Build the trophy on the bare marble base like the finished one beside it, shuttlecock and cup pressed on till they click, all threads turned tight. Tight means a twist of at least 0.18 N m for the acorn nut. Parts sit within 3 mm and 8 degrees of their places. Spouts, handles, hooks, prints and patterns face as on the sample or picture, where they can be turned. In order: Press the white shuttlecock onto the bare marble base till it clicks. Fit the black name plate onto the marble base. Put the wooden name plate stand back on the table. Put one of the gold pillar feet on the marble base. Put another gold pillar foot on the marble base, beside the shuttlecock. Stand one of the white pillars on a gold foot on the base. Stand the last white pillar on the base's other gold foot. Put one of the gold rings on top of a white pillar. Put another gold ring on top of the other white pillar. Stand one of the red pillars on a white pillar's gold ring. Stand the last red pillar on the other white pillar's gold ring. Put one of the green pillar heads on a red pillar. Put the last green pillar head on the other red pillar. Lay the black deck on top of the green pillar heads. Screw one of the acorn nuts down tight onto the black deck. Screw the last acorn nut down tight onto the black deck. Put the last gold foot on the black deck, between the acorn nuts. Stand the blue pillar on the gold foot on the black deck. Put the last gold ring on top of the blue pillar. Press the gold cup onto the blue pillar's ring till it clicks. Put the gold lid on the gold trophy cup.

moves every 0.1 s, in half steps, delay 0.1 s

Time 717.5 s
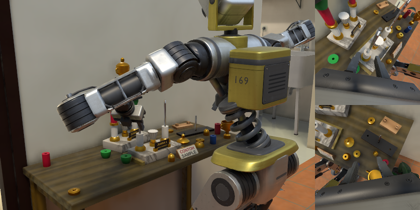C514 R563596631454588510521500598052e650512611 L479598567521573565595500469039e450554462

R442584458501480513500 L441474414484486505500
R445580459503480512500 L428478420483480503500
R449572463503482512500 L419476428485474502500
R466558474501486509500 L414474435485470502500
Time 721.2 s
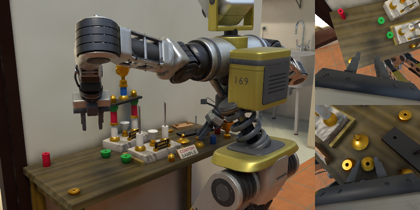C514 R545626619440580499499500600035e644553612 L447583518490590541597500523039e470508430

R459414487
R450412486
R443414483
R442414481
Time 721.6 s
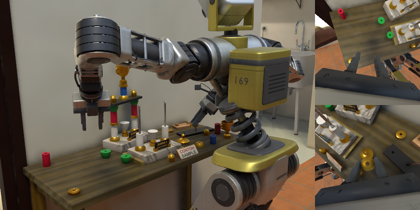C514 R537608617440580499499500600035e641553615 L447583518490590541597500523039e470508430

R443414479
R443414476
R442418470
R443420464
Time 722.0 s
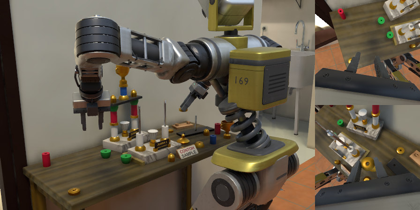C514 R526592613440580499499500600035e628561620 L447583518490590541597500523039e470508430

R442428455
R444438450
R449460451
R460480457
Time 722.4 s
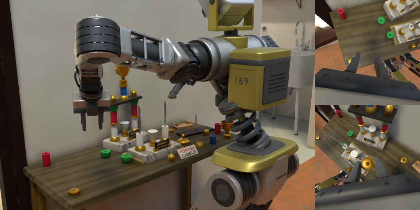C514 R512574603440580499499500600035e605564625 L447583518490590541597500523039e470508430

R474502469 L500500500
R487514482
R495512491
hold
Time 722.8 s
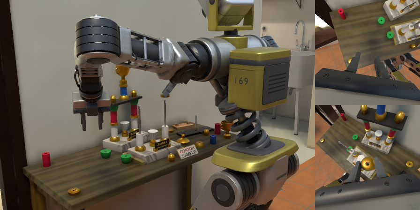C514 R506573596440580499499500600035e594566625 L447583518490590541597500523039e470508430

hold
hold
R501508502
R501514502
R501514502
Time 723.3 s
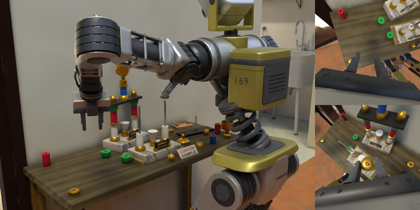C514 R506574596440580499499500600035e595566625 L447583518490590541597500523039e470508430

R500514500
R500522500
R501532502
R500548500
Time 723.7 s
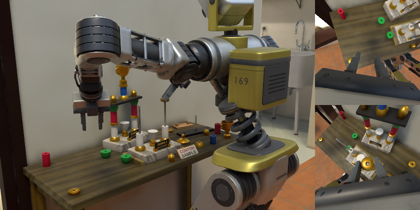C514 R506578596440580499499500600035e597568624 L447583518490590541597500523039e470508430

R500564500
R500578500
R500580500
R501566502
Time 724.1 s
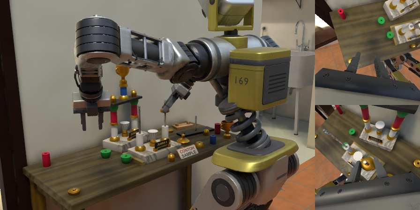C514 R506591596440580499499500600035e602573620 L447583518490590541597500523039e470508430

R503546501
R500530500
R500522500
R500514500
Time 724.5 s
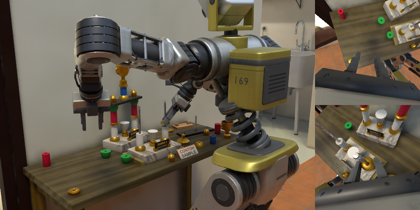C514 R506602596440580499499500600035e606576617 L447583518490590541597500523039e470508430

R500508500500500500515
R500504500
hold
hold
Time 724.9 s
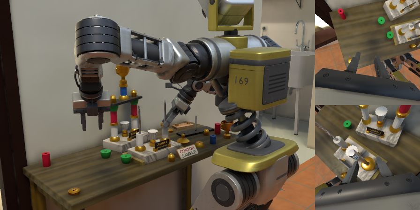C514 R506604596440580499499500600050e607576616 L447583518490590541597500523039e470508430

hold
hold
R514490503
R526482508
R537478519501498502500
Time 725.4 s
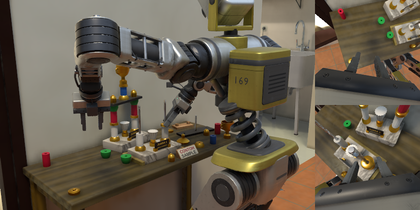C514 R507603596440580499499500600050e608576617 L447583518490590541597500523039e470508430

R543480532501496502500
R539490549499494503500
R527504563499492505500e555450513
R515516579499492505500
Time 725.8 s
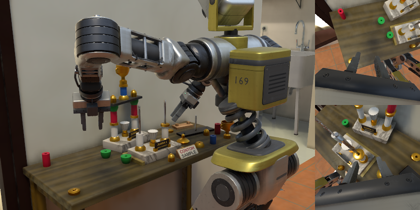C514 R516600605438579497495500600050e619569619 L447583518490590542597500523039e470508430

R508524591500490507500
R502530595500490507500
R499532594501492506500
R493532593500494504500
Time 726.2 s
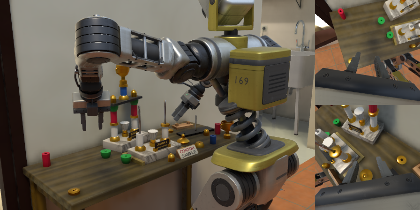C514 R518605624435576492489500599050e625561621 L447583518490590541597500523039e470508430

R489532593499494505500
R485534591500494507500
R483538588501494506500
R482544574500494504500
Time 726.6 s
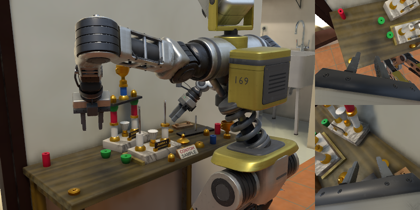C514 R515612644432572489484500599050e620563622 L447583518490590541597500523039e470508430

R483546557500496504500
R490544534
R496536516
R500520507
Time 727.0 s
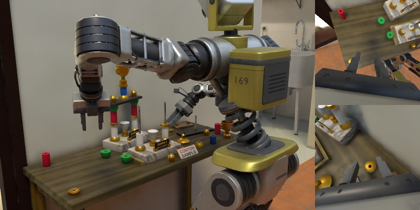C514 R512621654431571487481500598050e610568622 L447583518490590541597500523039e470508430

R501508502500500500500
hold
hold
R502508499
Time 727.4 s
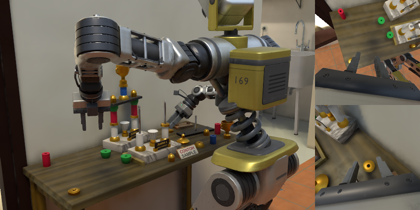C514 R512623654430571487481500598050e608569621 L447583518490590541597500523039e470508430

R502518499
R501522497
R499522498
R500518500
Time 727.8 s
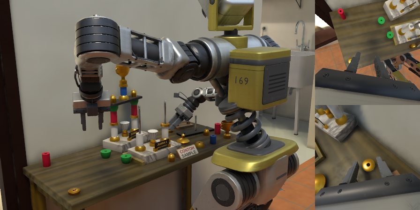C514 R513627654430571487481500598050e608571621 L447583518490590541597500523039e470508430

R501514502
hold
hold
hold
